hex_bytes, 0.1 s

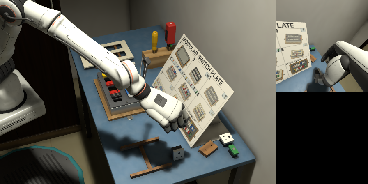R 123 978 915, 19 95 25, 85 -4 -52, 36, tips 21 26 177, 22 107 178, 9 61 106, -15 57 94, -30 55 85. Base. Camera 1155, 0 67 74, 100 1 0

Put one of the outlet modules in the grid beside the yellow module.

7DB82782A854836757BBB800800800800800800800800800800800800800800800800800800
